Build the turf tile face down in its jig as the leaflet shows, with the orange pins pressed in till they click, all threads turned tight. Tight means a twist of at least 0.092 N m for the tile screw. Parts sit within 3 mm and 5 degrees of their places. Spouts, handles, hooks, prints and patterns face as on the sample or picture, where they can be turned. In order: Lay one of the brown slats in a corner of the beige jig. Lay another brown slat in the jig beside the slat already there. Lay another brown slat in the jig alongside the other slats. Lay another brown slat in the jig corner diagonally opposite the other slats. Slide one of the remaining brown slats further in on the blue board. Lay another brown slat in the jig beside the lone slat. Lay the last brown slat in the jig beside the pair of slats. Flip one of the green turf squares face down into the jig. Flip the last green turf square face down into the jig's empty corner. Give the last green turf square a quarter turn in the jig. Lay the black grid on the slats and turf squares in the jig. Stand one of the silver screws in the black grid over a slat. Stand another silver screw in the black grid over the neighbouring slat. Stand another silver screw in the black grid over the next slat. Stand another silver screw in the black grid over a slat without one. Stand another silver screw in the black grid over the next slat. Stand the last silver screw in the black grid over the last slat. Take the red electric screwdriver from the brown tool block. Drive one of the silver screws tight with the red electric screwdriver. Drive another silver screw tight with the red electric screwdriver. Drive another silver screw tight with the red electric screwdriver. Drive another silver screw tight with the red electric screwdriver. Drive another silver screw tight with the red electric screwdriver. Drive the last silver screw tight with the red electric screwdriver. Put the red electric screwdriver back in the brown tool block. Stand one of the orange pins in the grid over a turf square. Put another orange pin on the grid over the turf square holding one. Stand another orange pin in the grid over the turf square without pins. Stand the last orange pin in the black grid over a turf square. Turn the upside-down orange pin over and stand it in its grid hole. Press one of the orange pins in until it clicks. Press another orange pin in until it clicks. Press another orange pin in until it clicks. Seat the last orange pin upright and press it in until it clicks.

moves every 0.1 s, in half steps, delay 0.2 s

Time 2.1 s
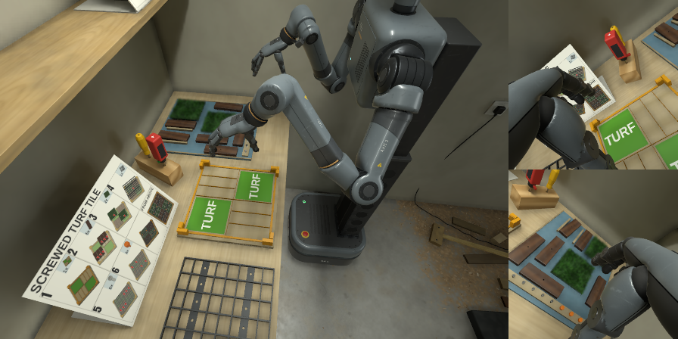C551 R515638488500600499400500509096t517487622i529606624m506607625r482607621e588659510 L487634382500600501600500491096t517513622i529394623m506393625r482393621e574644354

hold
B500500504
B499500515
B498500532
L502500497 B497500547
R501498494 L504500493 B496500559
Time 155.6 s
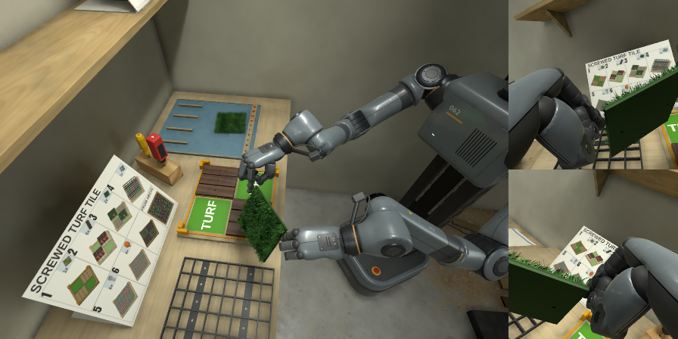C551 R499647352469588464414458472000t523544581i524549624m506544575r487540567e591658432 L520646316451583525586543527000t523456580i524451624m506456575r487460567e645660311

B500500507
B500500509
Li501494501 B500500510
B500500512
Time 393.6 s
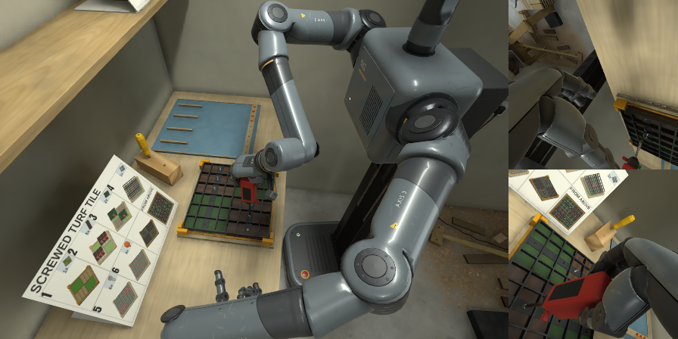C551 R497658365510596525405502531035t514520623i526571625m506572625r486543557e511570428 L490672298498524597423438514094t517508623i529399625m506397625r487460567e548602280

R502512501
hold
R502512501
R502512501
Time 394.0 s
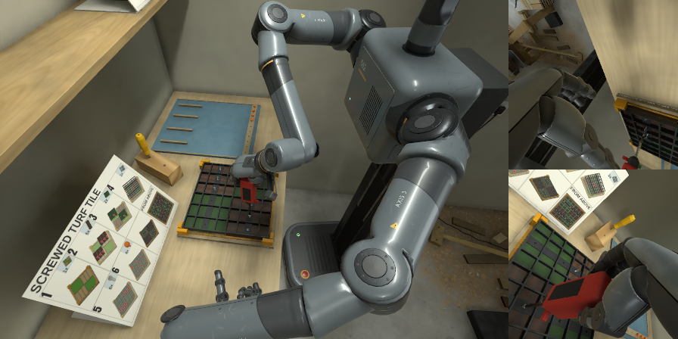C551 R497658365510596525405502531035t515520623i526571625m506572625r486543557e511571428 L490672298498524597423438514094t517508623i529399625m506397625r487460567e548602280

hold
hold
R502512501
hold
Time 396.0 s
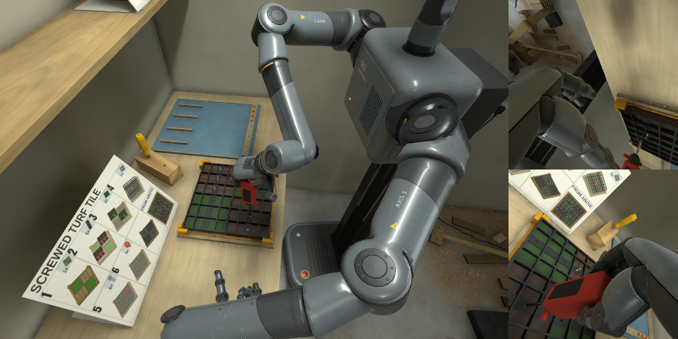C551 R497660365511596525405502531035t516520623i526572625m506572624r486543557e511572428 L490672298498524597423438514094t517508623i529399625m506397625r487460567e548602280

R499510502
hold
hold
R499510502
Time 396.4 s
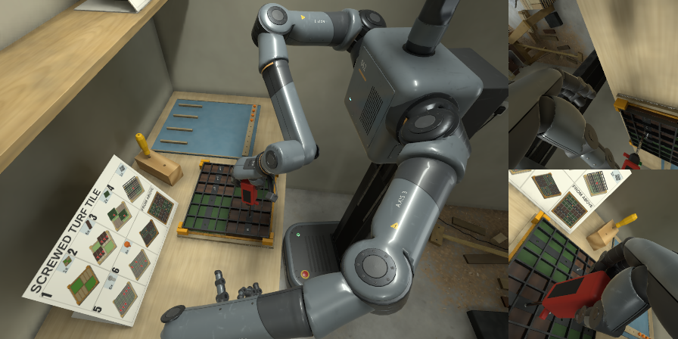C551 R497660365511596525405503531035t518520623i526572625m506571624r486543557e511572428 L490672298498524597423438514094t517508623i529399625m506397625r487460567e548602280

hold
R501510503
hold
Rt506549477
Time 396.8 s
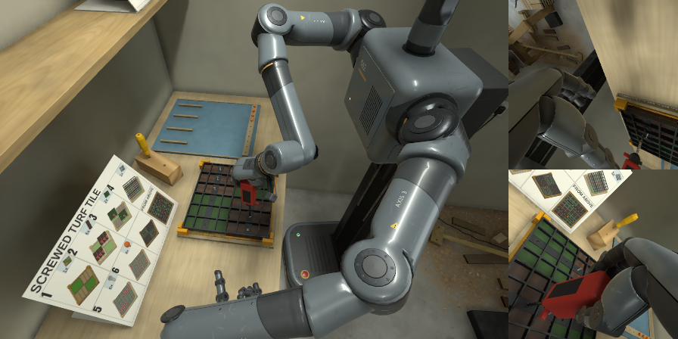C551 R497660365511596525405503531035t518520623i526572625m506571624r486543557e511572428 L490672298498524597423438514094t517508623i529399625m506397625r487460567e548602280

R499510502
hold
hold
R501510503
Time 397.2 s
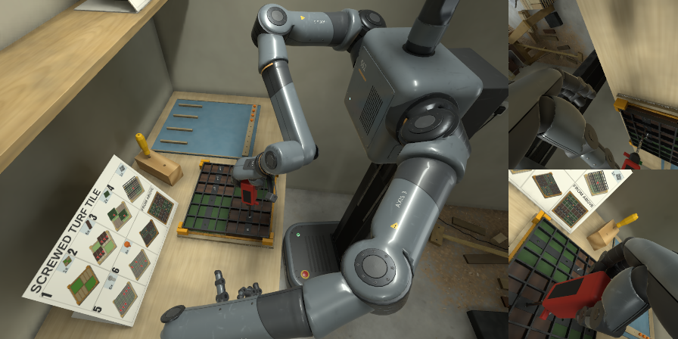C551 R497661365511596525405503531035t516520623i526571625m506571624r486543557e511572428 L490672298498524597423438514094t517508623i529399625m506397625r487460567e548602280

hold
Rt512550478i498477493
R500510504
hold
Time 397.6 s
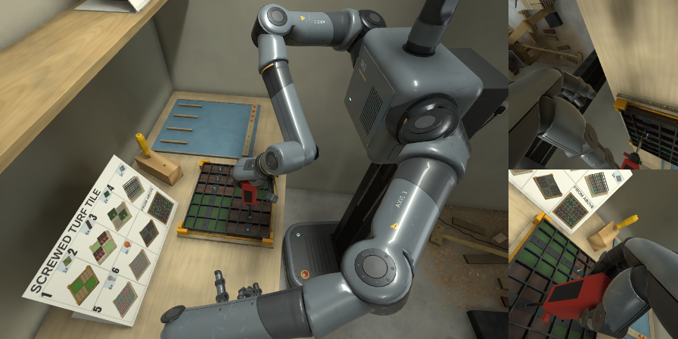C551 R497661365510596525405502530035t512519623i526569624m506571624r486543557e511572428 L490672298498524597423438514094t517508623i529399625m506397625r487460567e548602280

Rt516551477
hold
hold
hold
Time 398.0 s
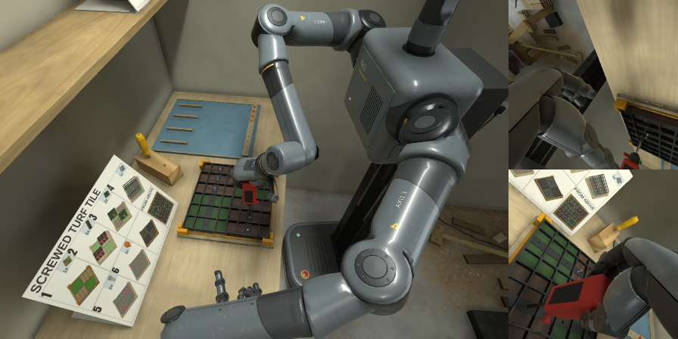C551 R497661365509596525404502529035t511518623i525568624m506571624r486543557e511572428 L490672298498524597423438514094t517508623i529399625m506397625r487460567e548602280

Rt517552477
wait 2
R501504503499496497500
R501500503499484497500t518552476
R501498503501476498500
R501498503501470498500e500484512
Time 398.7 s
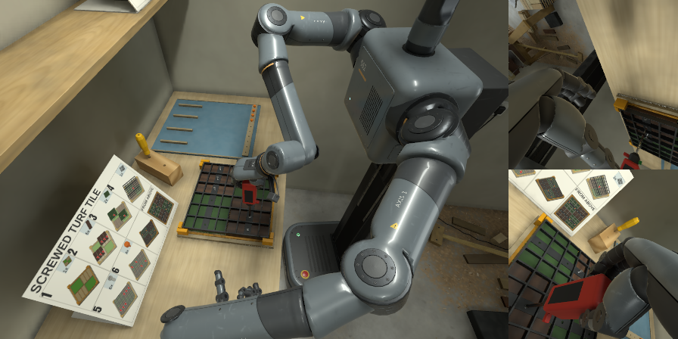C551 R497661365509596525404502526035t513518623i526569624m506571624r486543557e511572428 L490672298498524597423438514094t517508623i529399625m506397625r487460567e548602280

R500498500501468498500
R500498500500470500500
R498496499500474500500t506551476i498475491m500478490
R498496499500478500500
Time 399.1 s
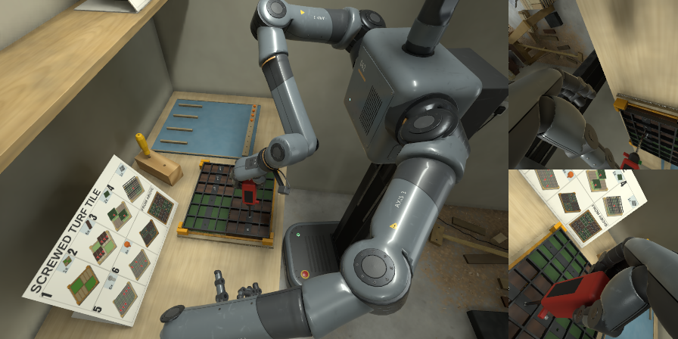C551 R497660366504596527400504503035t522519624i526571625m506569624r486543557e511568432 L490672298498524597423438514094t517508623i529399625m506397625r487460567e548602280

R497492501501482503500t501549478i498473491
R500486500501486503500
R501476503
R503470506499504502500t501549477
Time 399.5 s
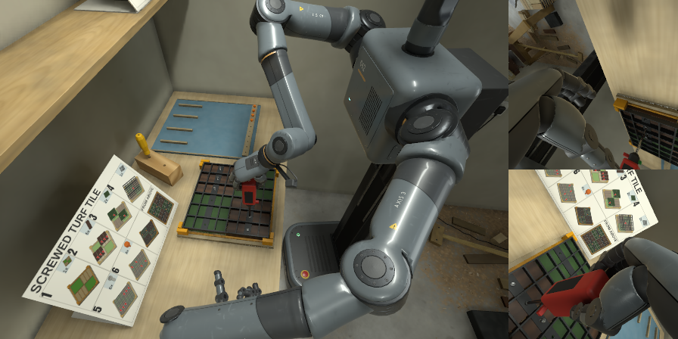C551 R497660365501596527401505486034t525520623i526572625m506569624r486543557e510567436 L489673298498524597423438514094t517508623i529399625m506397625r487460567e548602280

R502474517499520502500e504484505
R502486529500532500500e502490504
R503494534500536500500t501549478e500498504
R503498534500536500500e498502508
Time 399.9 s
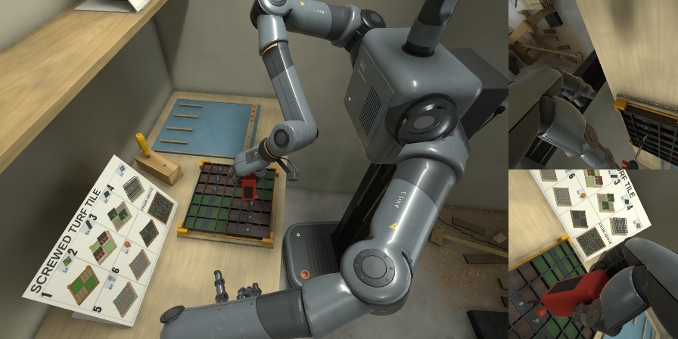C551 R497655367500596527401503488034t523520623i526572625m506569624r486543557e511563438 L490673298498524597423438514094t517508623i529399625m506397625r487460567e548602280

R502500536500538500500e498504508
R503500534500536500500t501549478m500477489e499504506
R503500527500528500500e499502506
R503500518500520500500
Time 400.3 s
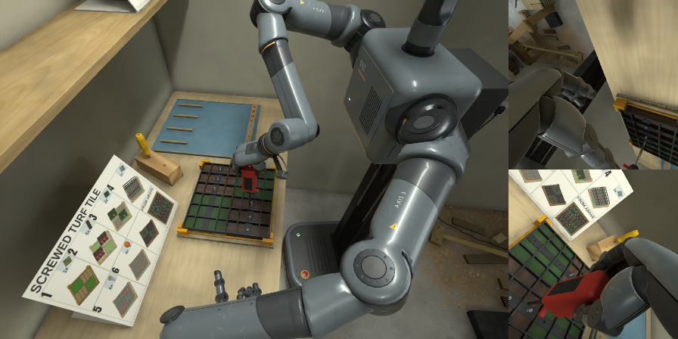C551 R498655375507596526401503516035t521520623i526572625m506570624r486543557e511564440 L489673298498524597423438514094t517508623i529399625m506397625r487460567e548602280

R501498510
hold
R500498500501500498500
hold
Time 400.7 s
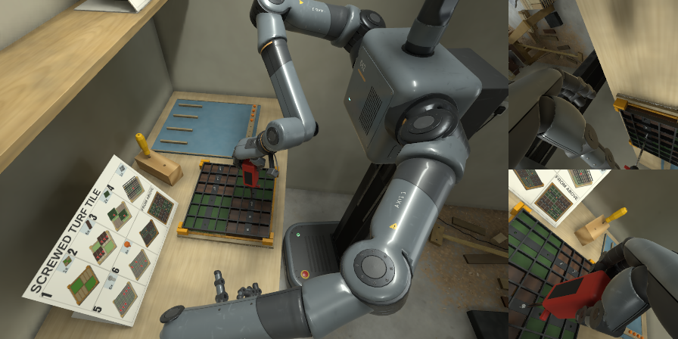C551 R498655379511596524405503531035t517520623i526572625m506571625r486543557e510564441 L490673298498524597423438514094t517508623i529399625m506397625r487460567e548602280

hold
R503502495501500503500
R503504490
R502506492
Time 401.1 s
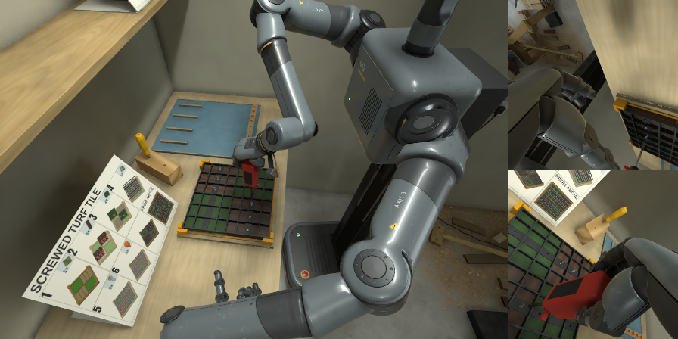C551 R498655379512596525405504531035t517520623i526572625m506572625r486543557e510564441 L489673298498524597423438514094t517508623i529399625m506397625r487460567e548602280

R501506498
R502506501
R501506503
R501506503
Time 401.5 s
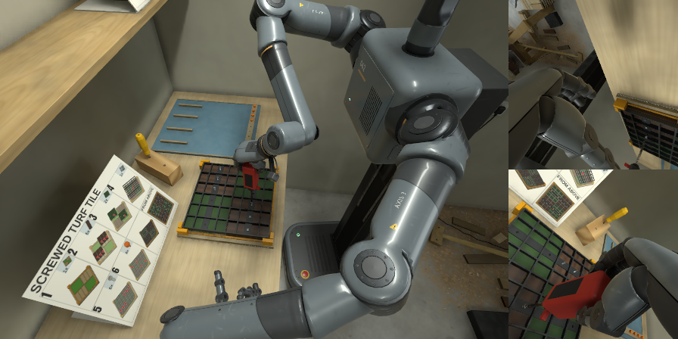C551 R498657378511596525405502532035t517520623i526572625m506572625r486543557e510566439 L490673298498524597423438514094t517508623i529399625m506397625r487460567e548602280

R502508501
R502510501
R502514501
hold
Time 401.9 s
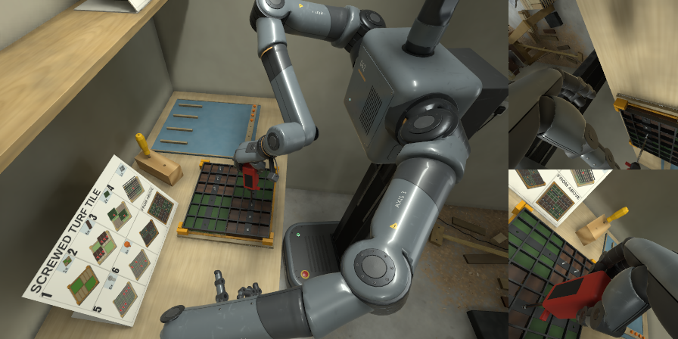C551 R498657378510596525405502531035t516520623i526572625m506572625r486543557e510566439 L490672298498524597423438514094t517508623i529399625m506397625r487460567e548602280

R501514503
hold
hold
hold
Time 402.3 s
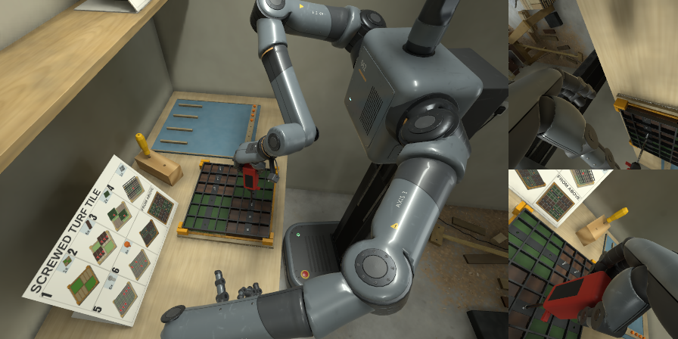C551 R498658378510596525405501531035t515520623i526571625m506572624r486543557e510566438 L490672298498524597423438514094t517508623i529399625m506397625r487460567e548602280

R503514502
hold
hold
R501512503
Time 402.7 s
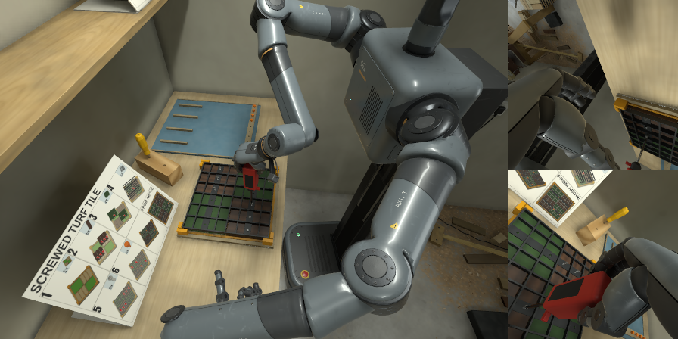C551 R498658378510596525405502531035t515520623i526571625m506572624r486543557e510567438 L490672298498524597423438514094t517508623i529399625m506397625r487460567e548602280

R501512503
hold
hold
R501512503t509549478i498475492m500474489
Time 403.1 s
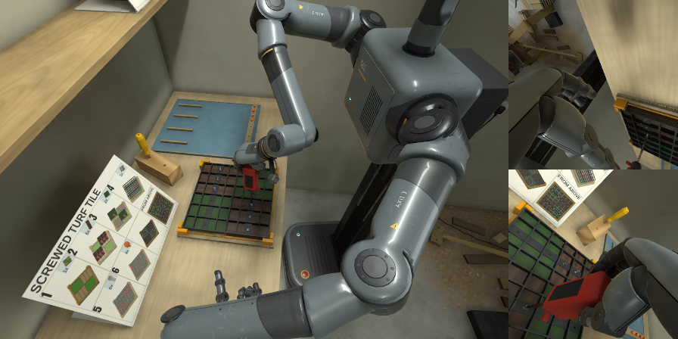C551 R498658378510596525405502531035t515520623i526571625m506572624r486543557e510567438 L490672298498524597423438514094t517508623i529399625m506397625r487460567e548602280

hold
R503512502
hold
hold
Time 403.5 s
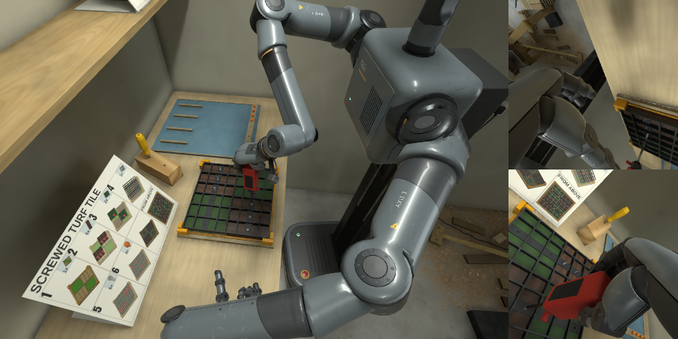C551 R498659378510596525405502531035t515520623i526571625m506572624r486543557e510567438 L490672298498524597423438514094t517508623i529399625m506397625r487460567e548602280

R501512503
hold
R501512503
hold
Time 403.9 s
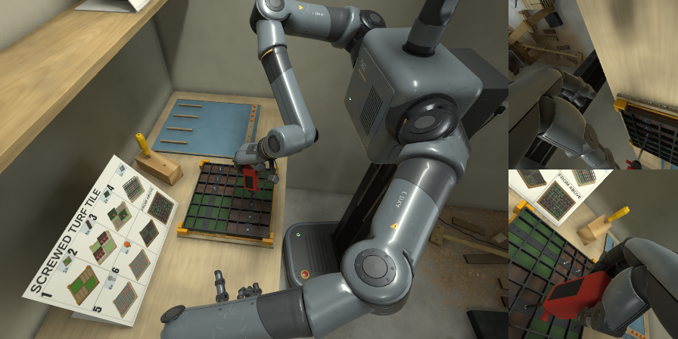C551 R498659378510596525405502531035t515520623i526571625m506572624r486543557e510567438 L490672298498524597423438514094t517508623i529399625m506397625r487460567e548602280

hold
R502512501t510549478
hold
hold
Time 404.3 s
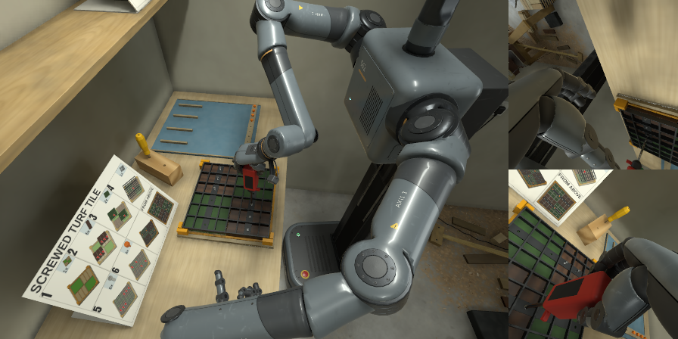C551 R498659378510596525405502531035t515520623i526571625m506572624r486543557e510567438 L490672298498524597423438514094t517508623i529399625m506397625r487460567e548602280

R501512503
hold
hold
R501512503
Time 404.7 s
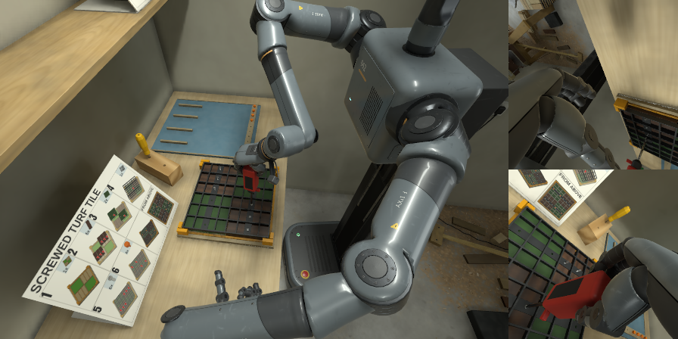C551 R499660378510596525405502531035t518520623i526572625m506571624r486543557e510568438 L490672298498524597423438514094t517508623i529399625m506397625r487460567e548602280

hold
hold
hold
R501510503
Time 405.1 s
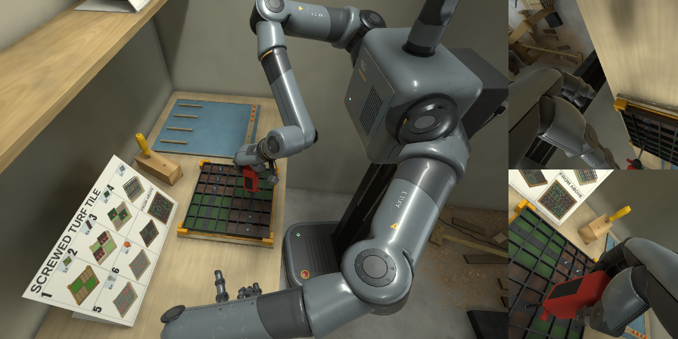C551 R499660378510596525405502531035t518520623i526572625m506571624r486543557e510568438 L490672298498524597423438514094t517508623i529399625m506397625r487460567e548602280

R501510503
R501510503
R501510503
Rt506549478
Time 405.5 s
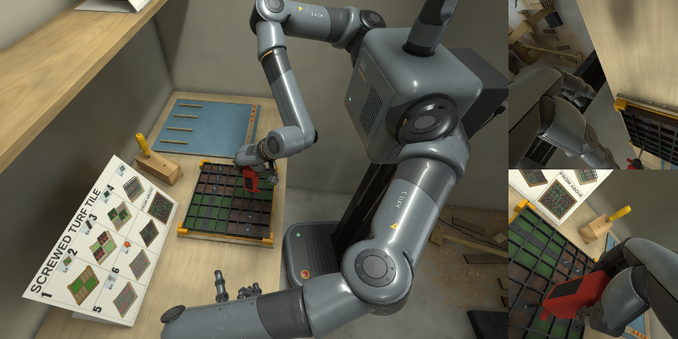C551 R499660378510596525405502531035t518520623i526572625m506571624r486543557e510568438 L490672298498524597423438514094t517508623i529399625m506397625r487460567e548602280

R501510503
hold
R502510501
hold
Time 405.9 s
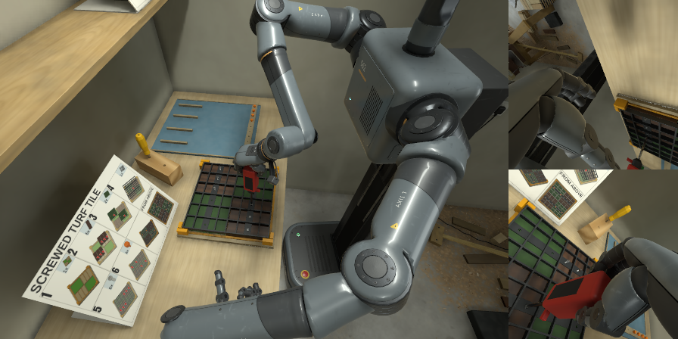C551 R498660378510596525405502531035t517520623i526572625m506571624r486543557e510568438 L490672298498524597423438514094t517508623i529399625m506397625r487460567e548602280

R502510501
hold
hold
R501510503
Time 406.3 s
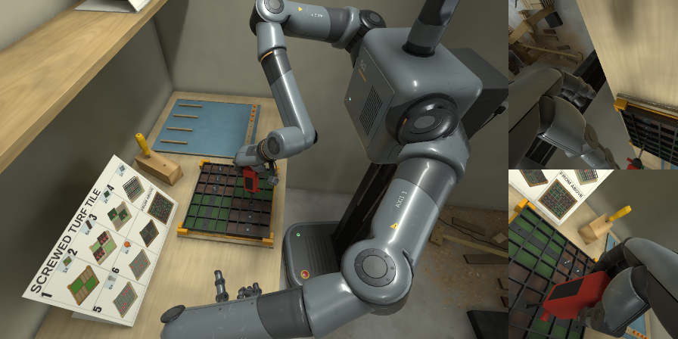C551 R499661378510596525405502531035t516520623i526571625m506572624r486543557e510568438 L490672298498524597423438514094t517508623i529399625m506397625r487460567e548602280

R501510503
R501510503t513550477
hold
Rt517551477i499479493
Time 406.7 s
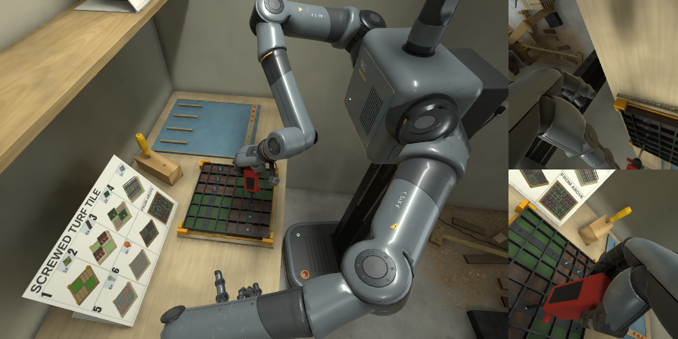C551 R498661377509596525405501530035t511519623i526569624m506572624r486543557e510568438 L490672298498524597423438514094t517508623i529399625m506397625r487460567e548602280

hold
hold
R502510504
Rt518551477
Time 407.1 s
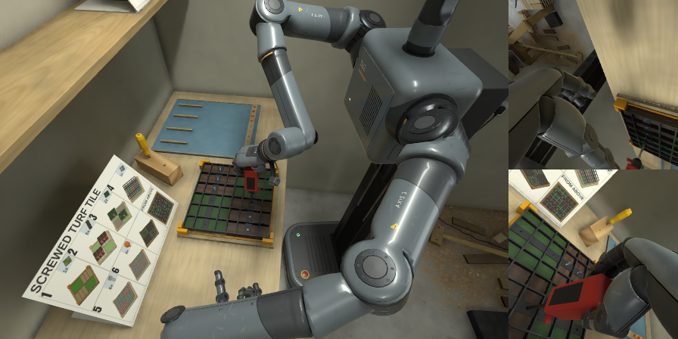C551 R498661377509596525404501529035t510519623i525568624m506572624r486543557e510568438 L490672298498524597423438514094t517508623i529399625m506397625r487460567e548602280

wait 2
R502504504501496498500t519551476
R502500504501486498500
R501498503499476497500
R502498501499470497500e503484515
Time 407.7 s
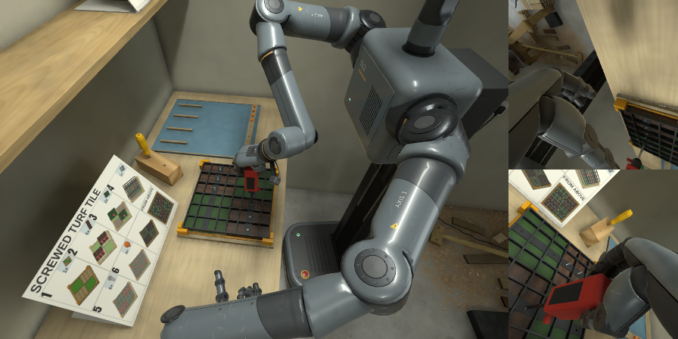C551 R498661378508596525403501526035t512519623i526569624m506572624r486543557e510568438 L490672298498524597423438514094t517508623i529399625m506397625r487460567e548602280

R500498500500470500500
R498498499499470502500t510551476i498475492
R498496499499474502500
R498496499502478501500t505550477i498474491m500477490
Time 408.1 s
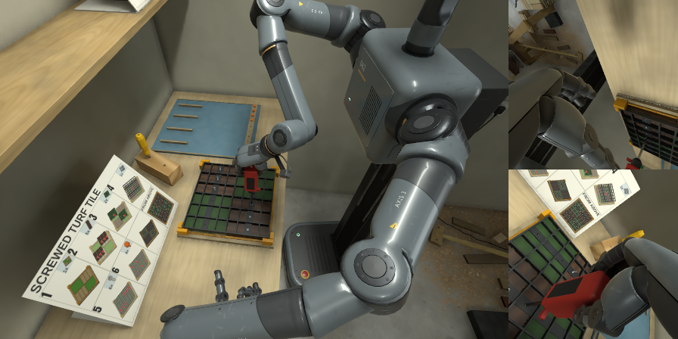C551 R499660378504596526400503503035t521519624i526571625m506570624r486543557e510565442 L490672298498524597423438514094t517508623i529399625m506397625r487460567e548602280

R498492499501482503500
R500486500499486502500t501548478
R500478500
R494472503499502502500t500547479m500479490e506480506
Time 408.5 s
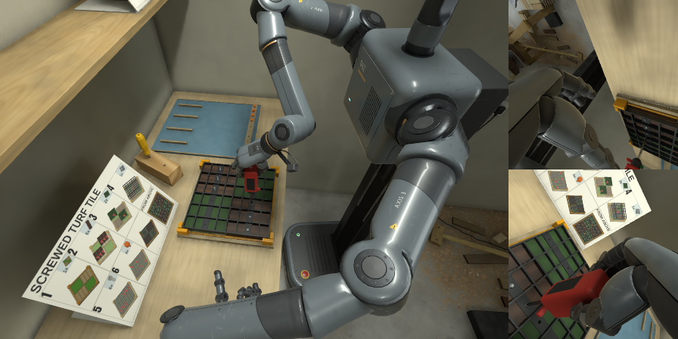C551 R498660378499596527401504485034t525520623i526572625m506569625r486543557e510563446 L489673298498524597423438514094t517508623i529399625m506397625r487460567e548602280

R468472516501512503500e505482515
R441478530502524501500t500548479i498474491e503490523
R424486539500530500500e501498522
R416492542500532500500t500548479e500502516
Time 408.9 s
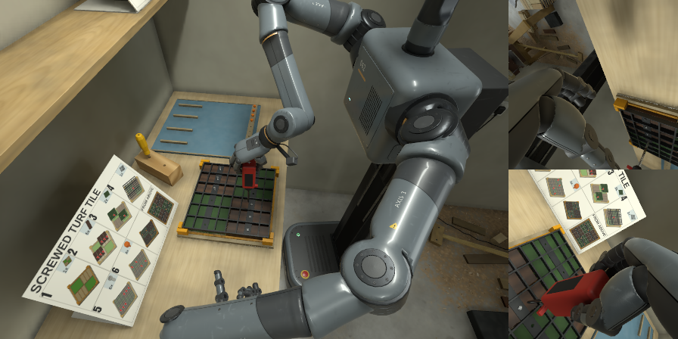C551 R495655379499596526401502486034t524520623i526572625m506569625r486543557e511559449 L490672298498524597423438514094t517508623i529399625m506397625r487460567e548602280

R415494543500534500500e498508515
R416492542500534500500t501549477m500477489e497512510
R420492539499532502500e497510505
R426496536499528502500e497512498
